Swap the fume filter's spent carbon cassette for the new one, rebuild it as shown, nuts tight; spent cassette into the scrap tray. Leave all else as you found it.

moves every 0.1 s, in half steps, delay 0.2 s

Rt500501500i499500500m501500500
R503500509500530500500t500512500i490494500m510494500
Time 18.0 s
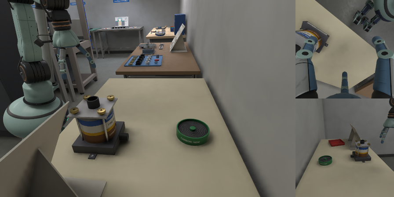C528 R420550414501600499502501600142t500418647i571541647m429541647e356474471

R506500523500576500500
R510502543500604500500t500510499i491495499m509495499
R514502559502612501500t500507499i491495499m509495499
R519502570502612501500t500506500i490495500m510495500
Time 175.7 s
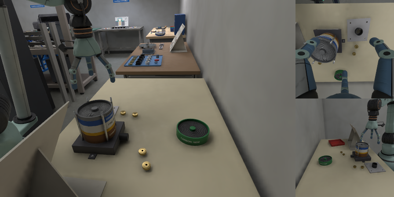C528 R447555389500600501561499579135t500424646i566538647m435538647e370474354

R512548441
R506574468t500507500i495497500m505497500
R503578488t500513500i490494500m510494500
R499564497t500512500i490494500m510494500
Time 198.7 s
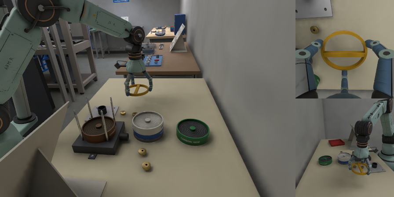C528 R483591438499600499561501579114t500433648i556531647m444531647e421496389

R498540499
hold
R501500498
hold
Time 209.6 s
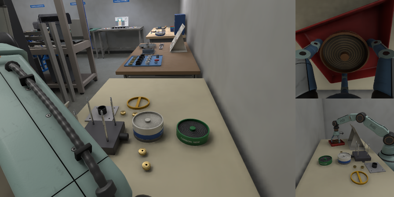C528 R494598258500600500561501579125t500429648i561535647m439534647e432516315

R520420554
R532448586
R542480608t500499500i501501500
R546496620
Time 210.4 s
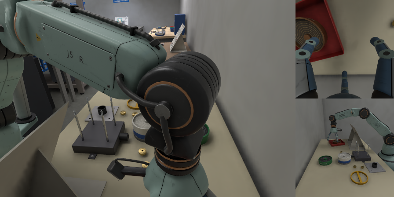C528 R509582296500600499561501579139t500422647i567539647m433538647e433505335

R548500627
R548500627
R548500627
R547500626
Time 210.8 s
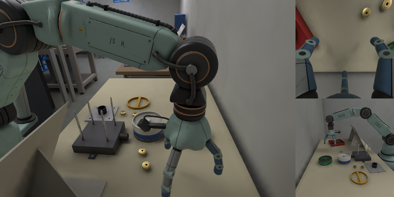C528 R519582323499600499561501579139t500422647i567539647m433538647e437506346

R546500628
R548500627
R547502622
R543506614
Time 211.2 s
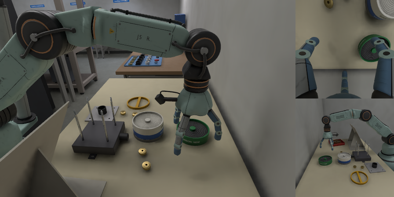C528 R530582351499600500561501579139t500422647i567539647m433538647e444513357

R536514598
R526534567
R513550535
R504536512
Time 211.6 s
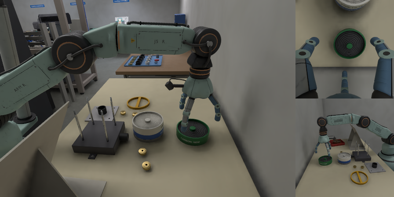C528 R537586372499600500561501579139t500422647i567539647m433538647e451526366

hold
hold
R501500498
R501504498
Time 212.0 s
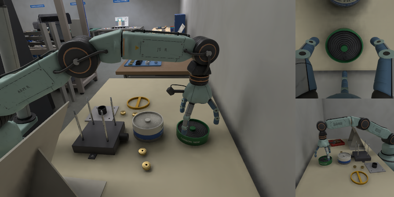C528 R538591373500600500561500579139t500422647i567539647m433538647e452527367

R500522500
R499540502t500507500i495497500m505497500
R497550501t500513500i490494500m511494500
R498546499i490494500
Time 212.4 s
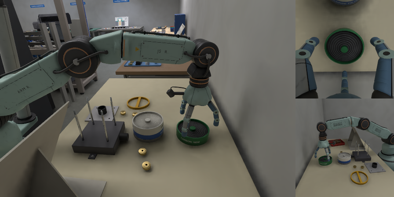C528 R538595373500600500561500579136t500424647i566538647m435537647e452527367

R498528499t500507500i490495500m510495500
Rt500496501i498499501m502499501
Rt500505502i488493502m513493502
Rt500516502i475486501m525486501
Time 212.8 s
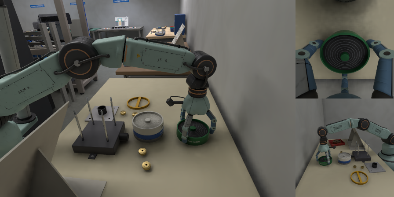C528 R538601373500600500561500579117t500433647i557533647m443533646e452528367

Rt500521501i470483499m531483499
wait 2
Ri470484499
hold
R500498500
R500484500
R500464500
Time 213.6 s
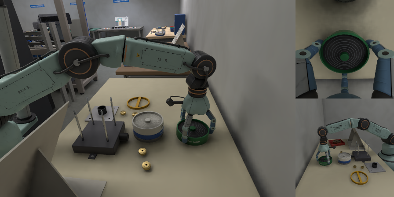C528 R538601373500600500561500579113t500434648i556532648m445531647e452528367

R500432500
R500406500
R494390498
R484388499
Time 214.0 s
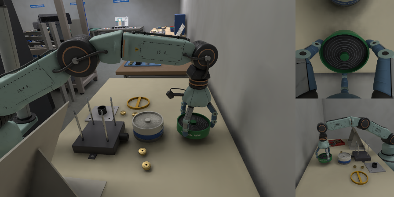C528 R538588373500600500561500579113t500434648i556532648m445531647e451526367

R467390500
R448398499
R423414497
R401434498
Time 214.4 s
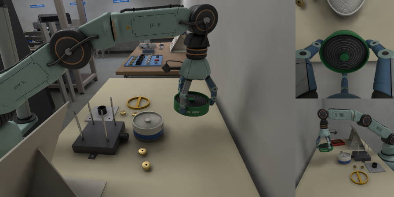C528 R531565373500600500561500579113t500434648i556532648m445531647e445515366

R384458498
R377478498
R372490498
R371496497499500502500
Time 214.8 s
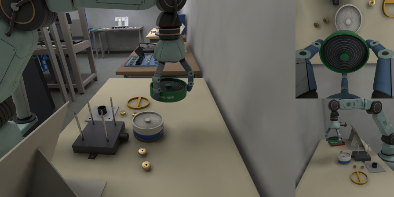C528 R507555373501600500561499579113t500434648i556532648m445531647e421490364

R368498497
R368498497
R370498499
R378498497
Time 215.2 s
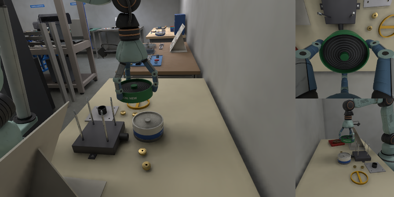C528 R479555372501600500561499579113t500434648i556532648m445531647e394477361

R397498497
R417500499
R442512501i470485499m530485498
R462524499
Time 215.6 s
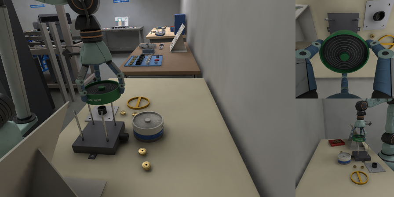C528 R456555372501600500561500579113t500434648i556532648m445531647e372474358

R481518500
hold
hold
hold
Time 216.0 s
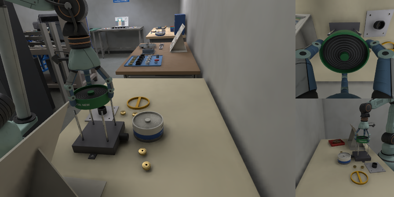C528 R450559372500600500561500579113t500434648i556532648m445531647e368473357

R501506498
R501514498
R500524500
R500530500
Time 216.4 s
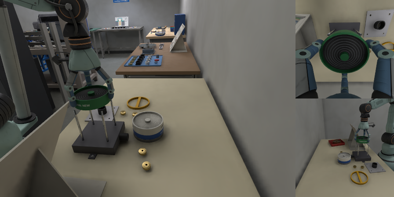C528 R450560372500600500561500579113t500434648i556532648m445531647e369473357

R500528500
R498524499
R500512500
R500502500
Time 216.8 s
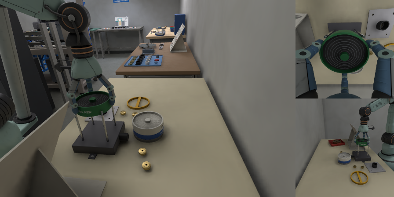C528 R450567372500600500561500579113t500434648i556532648m445531647e371473357

hold
hold
R500526500
R500552500
R500564500
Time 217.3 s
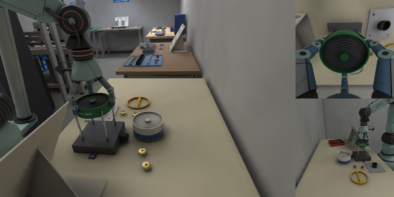C528 R450569372500600500561500579113t500434648i556532648m445531647e372473358

R500568500
R500568500
R500568500
R500554500
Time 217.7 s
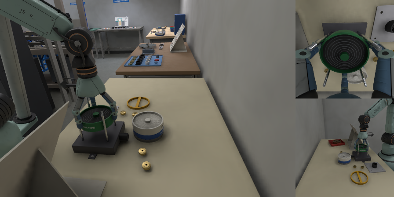C528 R451584372500600500561500579113t500434648i556532648m445531647e379474359

R500538500
R497518501
hold
Rm530486498
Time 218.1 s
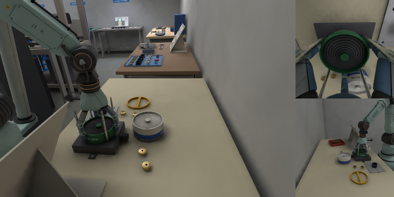C528 R451593372500600500561500579113t500434648i556532648m445531647e385475360

R500500500
R500502500t500515501i477489500m523489500
R500500500t500505501i492496501m508496501
Rt500499500i501501500m499500500
R500498500t500497500i503501500m497501500
R500492500t500495500i504502500m496502500
R500468500t500491499i508505500m492505500
R500440500t500494499i506504500
